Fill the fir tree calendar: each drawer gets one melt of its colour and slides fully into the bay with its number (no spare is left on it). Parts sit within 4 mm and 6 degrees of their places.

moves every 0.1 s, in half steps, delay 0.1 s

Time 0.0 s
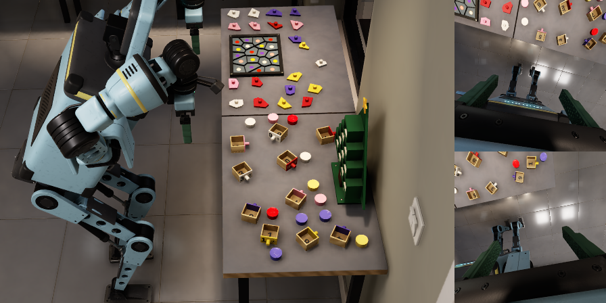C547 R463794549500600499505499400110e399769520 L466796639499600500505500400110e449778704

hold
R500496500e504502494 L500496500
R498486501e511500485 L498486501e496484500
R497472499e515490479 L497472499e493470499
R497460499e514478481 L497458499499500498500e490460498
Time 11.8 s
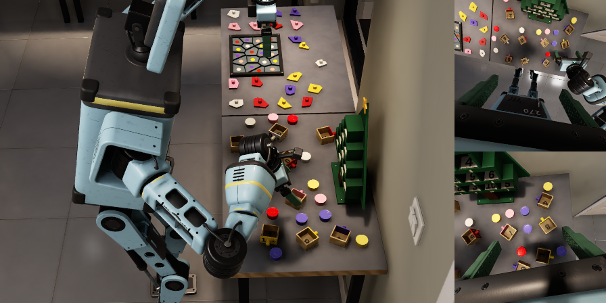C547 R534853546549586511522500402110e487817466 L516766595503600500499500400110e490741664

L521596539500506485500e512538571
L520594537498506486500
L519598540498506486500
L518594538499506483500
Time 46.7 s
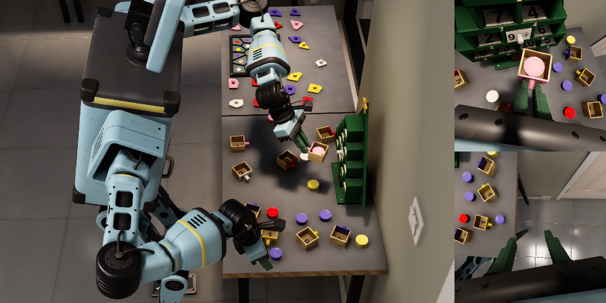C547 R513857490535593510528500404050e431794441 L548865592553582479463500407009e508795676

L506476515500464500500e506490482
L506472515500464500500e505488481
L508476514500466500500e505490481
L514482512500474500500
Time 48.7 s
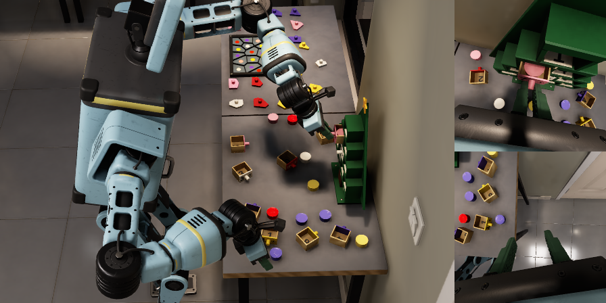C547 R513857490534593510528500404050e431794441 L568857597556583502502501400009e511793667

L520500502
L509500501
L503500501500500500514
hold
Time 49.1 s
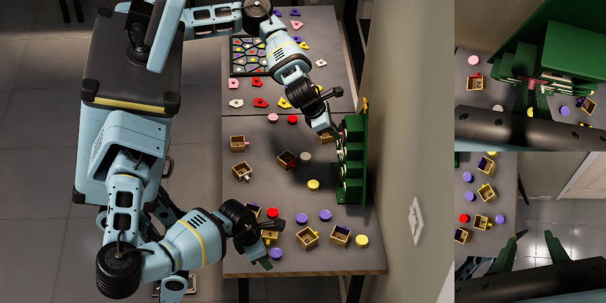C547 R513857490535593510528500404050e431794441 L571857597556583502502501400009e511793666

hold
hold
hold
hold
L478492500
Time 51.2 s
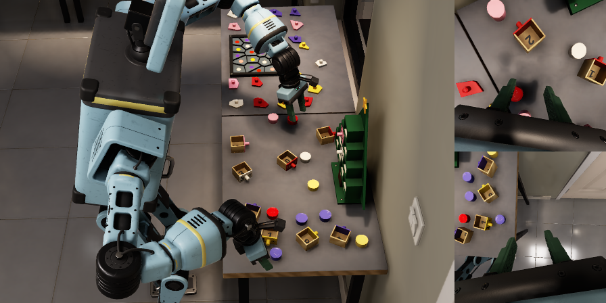C547 R513857490535593510528500404050e431794441 L545890655518597484436500423050e486801712

L485526543505514507500
L492514523503508503500
hold
hold
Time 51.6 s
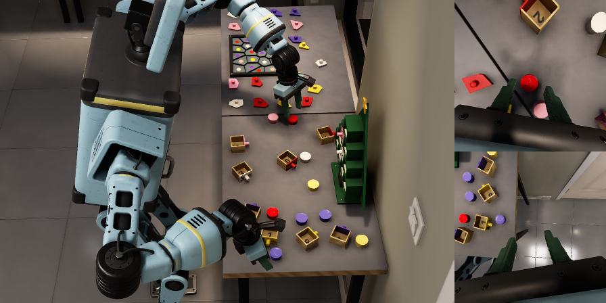C547 R513857490535593510528500404050e431794441 L543894661514598486430500428050e484802713

hold
hold
L502518499
L502536499
L500542500
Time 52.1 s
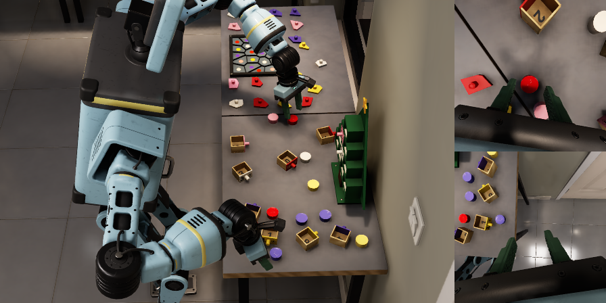C547 R513857490534593510528500404050e431794441 L543898661514598486430500428050e485804712

L500532500500498500500
L500518500
L500506500
hold
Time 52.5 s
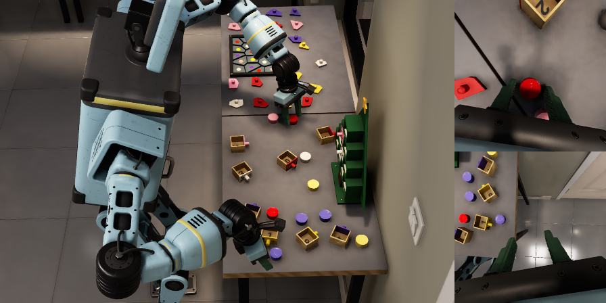C547 R513857490535593510528500404050e431794441 L543902661514598486431500428050e486806711

hold
L500500500500500500483
hold
hold
hold
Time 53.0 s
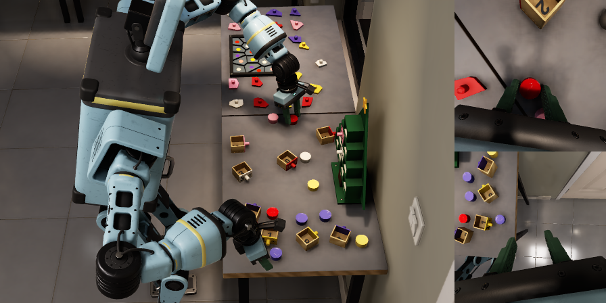C547 R513857490535593510528500404050e431794441 L543902661514598486431500428036e486807711

hold
hold
L500474500e498480505
L501450497500502500500
L510440492500506500500
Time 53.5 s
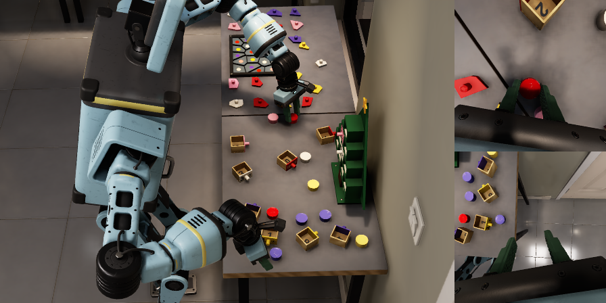C547 R513857490535593510528500404050e431794441 L543897661514598486431500428035e485803712

L520450485500512500500
L539470469500522500500
L555492455500530500500
L564500450500536500500
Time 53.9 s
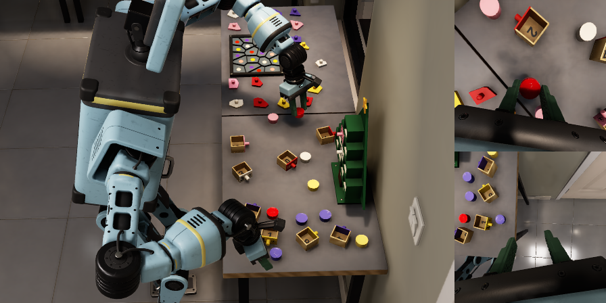C547 R513857490535593510528500404050e431794441 L551890655512598484420500440035e490802707

L565500449500536500500
L565500447500536500500e550514427
L562502451500536500500e545516427
L549500460499528498500e533516439
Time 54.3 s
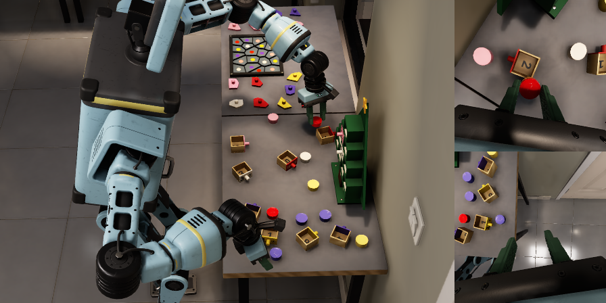C547 R513857490535593510528500404050e431794441 L565890643506598481407499464035e501805692

L530504472500518500500e519514457
L519496488501510497500
L503504497
hold
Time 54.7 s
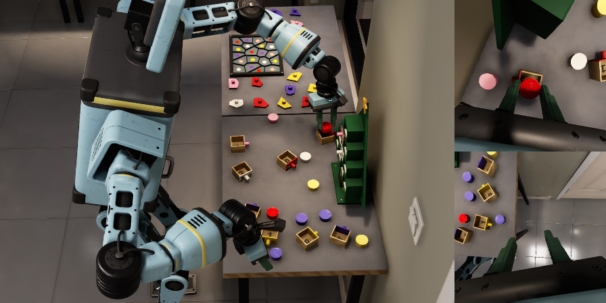C547 R513857490534593510528500404050e431794441 L569891640505598480404499472035e504807686

hold
L500514500
L501528497
L501532497
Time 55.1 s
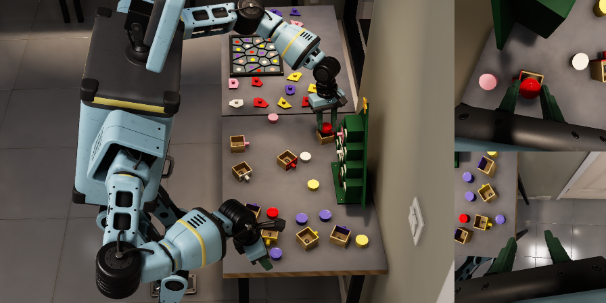C547 R513857490535593510528500404050e431794441 L569894639505598480404499472035e504809685

L500524500
L499514503
L501504502
hold
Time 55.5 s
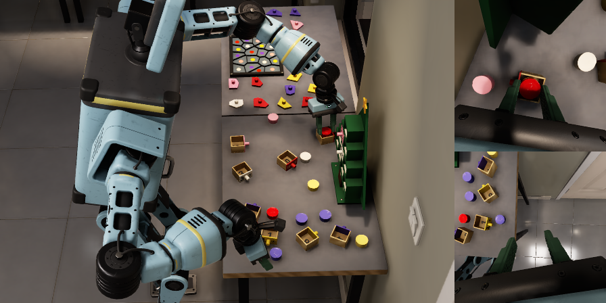C547 R513857490535593510528500404050e431794441 L569897640505598480404500472035e504811684

L499500498500500500510
hold
L500500500
hold
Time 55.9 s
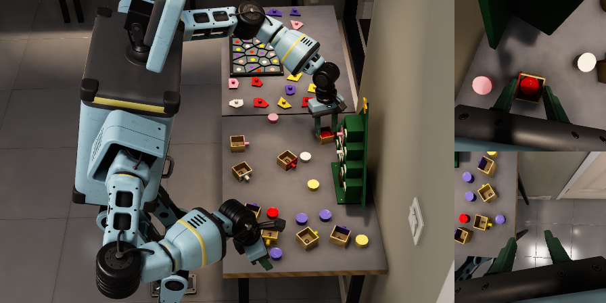C547 R513857490535593510528500404050e431794441 L569897639505598480404500472045e504811684

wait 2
L500498500
L500496500500500500517
hold
L500498500
hold
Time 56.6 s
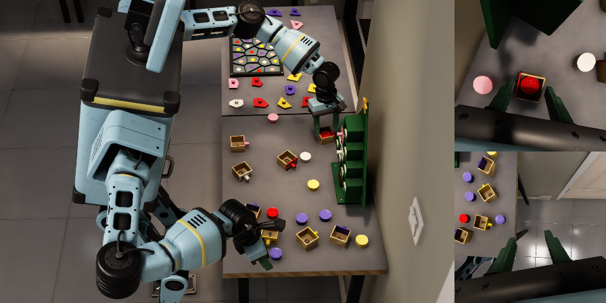C547 R513857490535593510528500404050e431794441 L569896639505598480404500472062e504811684

hold
hold
L498514505
L498526510
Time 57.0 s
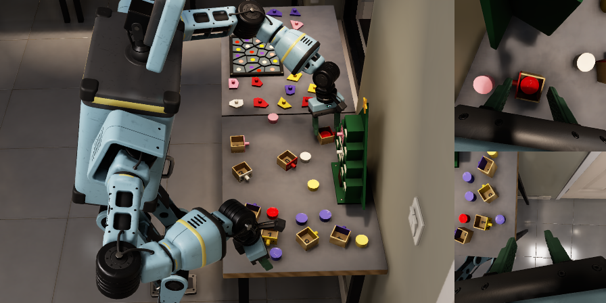C547 R513857490535593510528500404050e431794441 L569897640505598480404500472062e504812684

L499520507
hold
hold
L499500498501500502481
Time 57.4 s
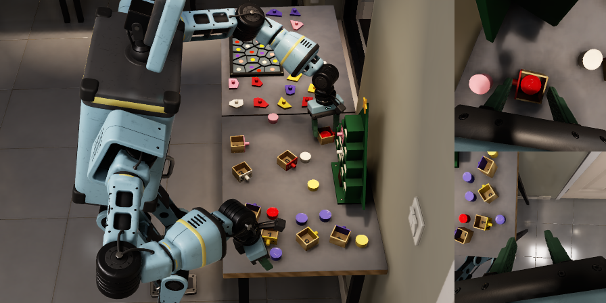C547 R513857490535593510528500404050e431794441 L569900640505598480404500472062e504813684

hold
hold
hold
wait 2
L500478500
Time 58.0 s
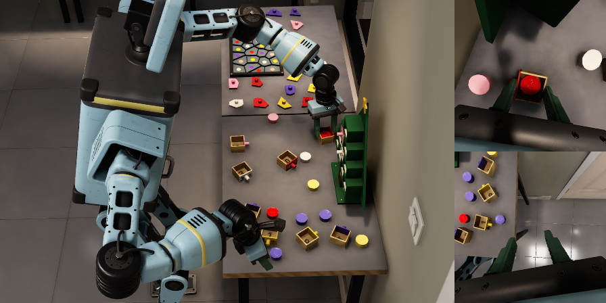C547 R513857490535593510528500404050e431794441 L569900640505598480404499472047e504813683

L500456500
L500440500499498498500e498458520
L496442500500494500500
L495458498500488500500
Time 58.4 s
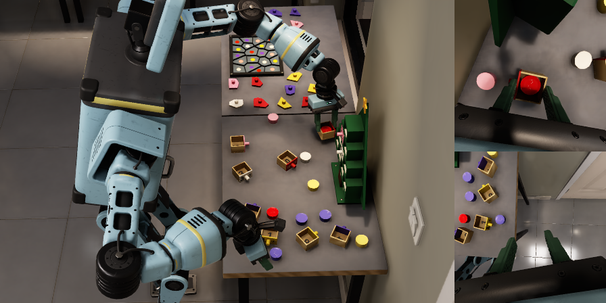C547 R513857490534593510528500404050e431794441 L569890640506598480404500471047e503806687

L492480497498480501500
L488494496498472501500
L486498497500466500500
L485502495500464500500
